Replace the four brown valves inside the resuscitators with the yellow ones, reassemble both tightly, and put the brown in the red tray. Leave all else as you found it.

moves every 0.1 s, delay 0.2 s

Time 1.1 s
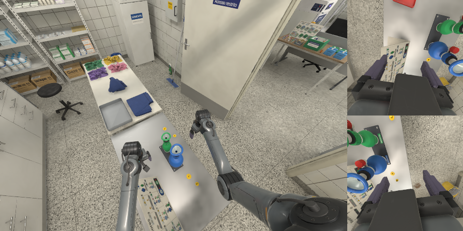C553 R539697358500600500584500554094e558648270 L450690304500600500584500554094e458643214 E467552

hold
B501499497
B503497488
B506494475
B509492462
B512489452
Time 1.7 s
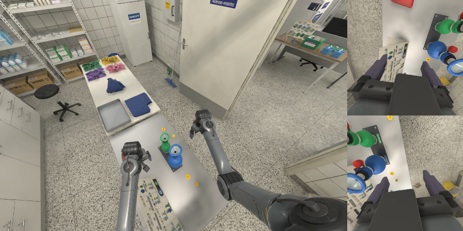C553 R539697358500600500584500554094e558648270 L450690304500600500584500554094e458643213 E467552

B514486443
B515484436
B516483430
B517483426
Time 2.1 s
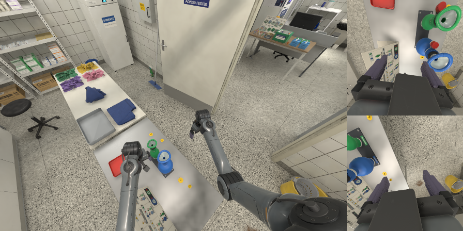C553 R539697358500600500584500554094e556648270 L450690304500600500584500554094e458643211 E467552

B518482424
B518482424
B517482427
B516484432
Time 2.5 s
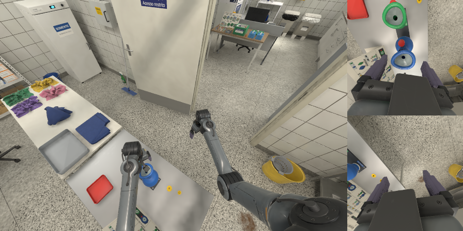C553 R539697358500600500584500554094e556648270 L450690304500600500584500554094e457643211 E467552

B515486439
B513488447
B510490457
B507492468
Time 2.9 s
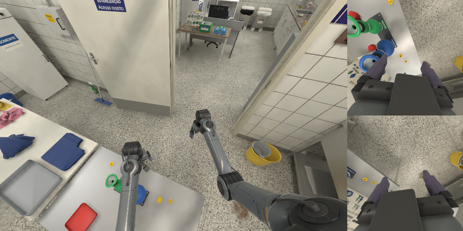C553 R539697358500600500584500554094e558648270 L450690304500600500584500554094e458643214 E467552

B505495480
hold
hold
hold
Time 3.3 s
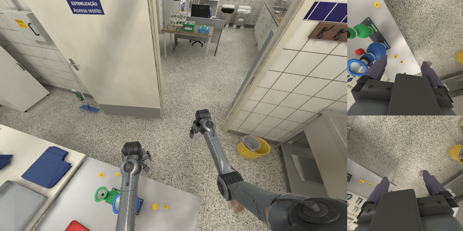C553 R539697358500600500584500554094e558648270 L450690304500600500584500554094e458643214 E467552

hold
hold
R487507482511500501480 L469497509509511513500
R473511465522500502500 L441492518518523526500
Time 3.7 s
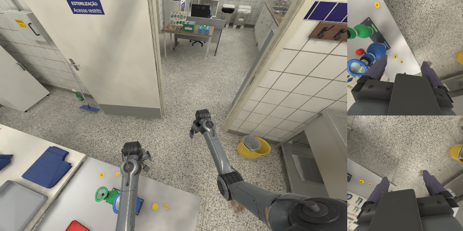C553 R539697358500600500584500554094e558648270 L450690304500600500584500554094e458643214 E467552

R461507452524498506500 L441485517521531529500
R459494458522496510500 L460478521521535525500
R458485463518495513500 L482474519519538520500
R455481464516495514500 L499474511516541516500
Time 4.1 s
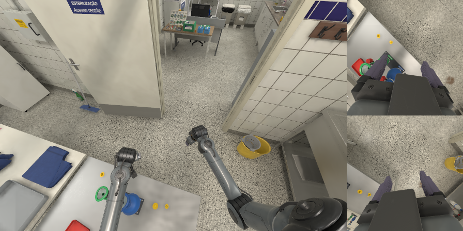C553 R525698342491594532583489554074e569655243 L428683312470589535595525518094e436644203 E467552

R454475465515494515500 L515478498511542510500
R456472466513493516500 L524481487506540504500
R460472470511493515500 L523485480500532500500
R463473475509493513500 L517488476496524497500
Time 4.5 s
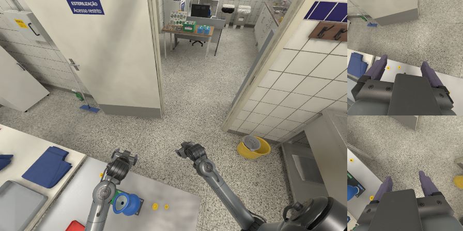C553 R508689328471583549581493559074e574654229 L431675313484577562588540473094e429645193 E467552

R469475480507494512500 L514490476495519496500
R478482486505496509500 L508493480495512497500e513499518
R485489490503497506500 L504490488496507498500e484491515
R488491493503497504500 L503488493497506498500e440476505
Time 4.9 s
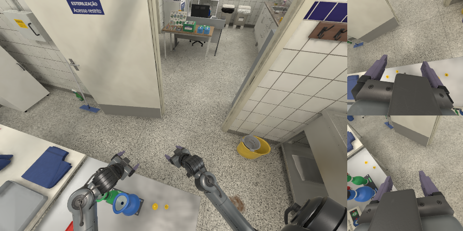C553 R493678317452569554576501565074e574652217 L438669303508579560575535444094e441649192 E467552

R489491493503497504500 L501494486494505497500e423466497
R489492492502497504500 L499499480492504497500e444470498
R490492493502497504500 L502496484494504497500e465477501
R490491494502497504500 L503493487495504497500e469476502
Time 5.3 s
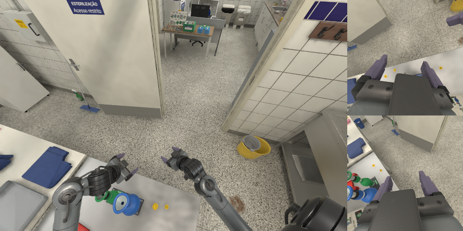C553 R487674314445563555572503569074e574651213 L439666296516583553570528435094e417638194 E467552

R484487490503496506500 L500487482492504497500e457460504
R476480483505494509500 L498478474488504496500e444438507
R470474478506492511500 L495471467485503496500e445424508
R466471474507489513500 L492467466484500497500e456421508
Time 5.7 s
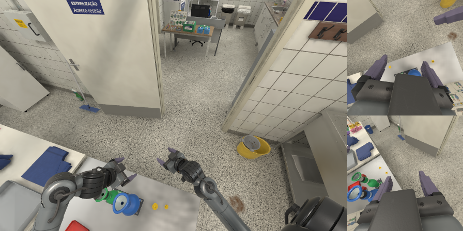C553 R480668309436554554567506574074e574650211 L440660288522588542567517428094e398620196 E467552

R464469470507487514500 L490463469484497499500e468421508
R464470468507486514500 L489459472484494500500e478422507
R466472467507485513500 L487456474485491502500e487424506
R468475465506484512500 L486454476486489504500e493425503
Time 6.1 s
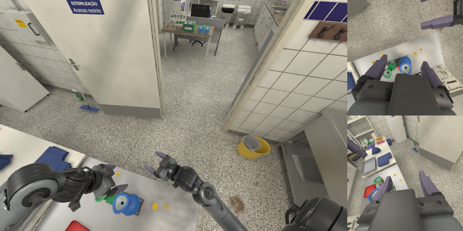C553 R467656298420537547553509584074e575649210 L437647276523594524570501428094e385595198 E467552

R469476460506481512500 L486450477488486505500e501423499
R468477456507479513500 L486446477489484507500e507420494
R471482452507476512500 L486444477490481509500e514422491
R475487448507473511500 L486443477491479510500e521425487
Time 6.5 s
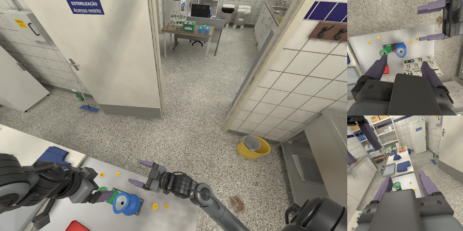C553 R451644279404514523524508597074e576651216 L430623264512599508584494446094e383554197 E467552

R483493456505476508500 L490456483494484508500e519444487
R491498469503482505500 L495475490497491504500e513468491
R497501483502490502500 L498490496499496502500
hold
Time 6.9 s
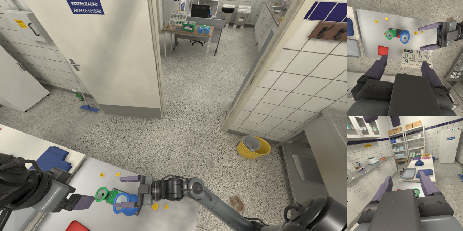C553 R443640261400501493493502600074e575653226 L426606257501600501594499467094e389532193 E467552

L500499500
hold
hold
E511502
E533506
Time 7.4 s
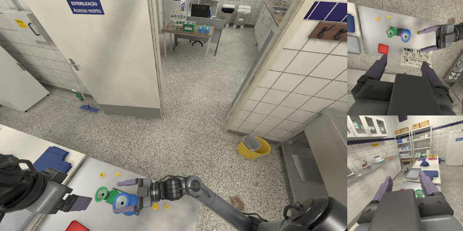C553 R443640259401500487487500599074e575654230 L426604256500600500595500469094e390529192 E467552

E564512
E595517
E622522
E643526
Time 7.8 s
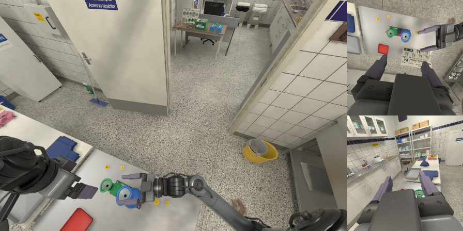C554 R446640265400500499499500600074e575653221 L429603265500600500591500458094e387529205 E474554

E654528
E656528
E647527
E630524
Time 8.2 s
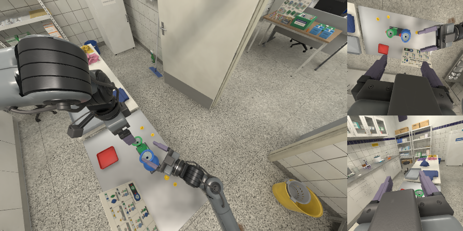C560 R474638289416500554554500584074e557651182 L459601298500600500553500415094e391527272 E507560

E604519
E572513
hold
hold
